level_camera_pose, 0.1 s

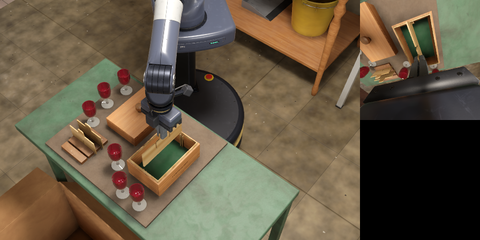R -78 1082 780, -3 100 -2, 75 0 -66, 2. Base. Camera 1260, -2 79 61, 100 2 0
R481771445497600498575500434002 B500500500

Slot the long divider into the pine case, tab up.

R480772445496600498574502433000
